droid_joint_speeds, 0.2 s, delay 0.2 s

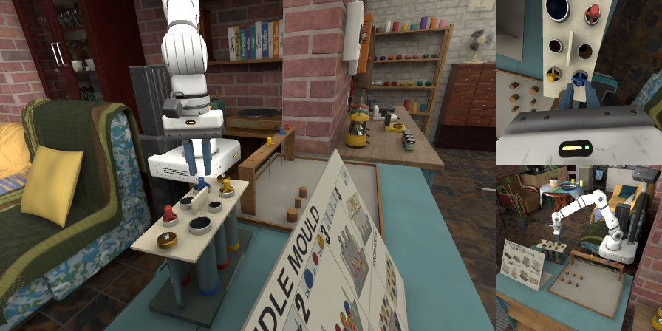R joints 55 24 94 0 62 15, 373 -443 209, 0 0 -100, -94 -35 0, 22. Torso joints 502. Base. Camera 667 -841 416, -38 84 -39, 92 40 -5

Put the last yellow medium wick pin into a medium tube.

[-0.34, -0.36, 0.49, 0.00, -0.13, -0.09, 0.80, 0.000, 0.000, 0.000, 0.00]
